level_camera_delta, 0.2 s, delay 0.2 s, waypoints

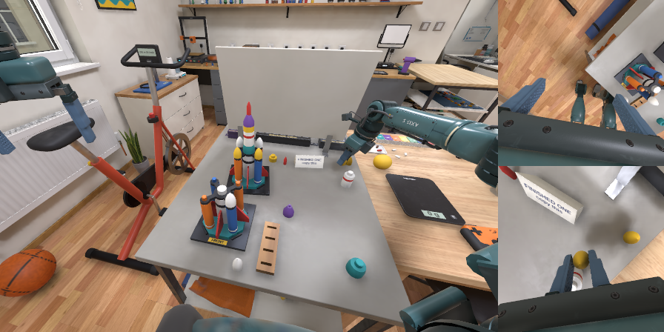R 349 414 566, -16 97 19, 76 0 65, 25. L -346 165 284, 0 100 0, 95 0 30, 110. Base. Camera 489, 0 62 79, 100 0 0

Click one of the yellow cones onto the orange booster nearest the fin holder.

R411456456499501501476 L500500500 B500500500
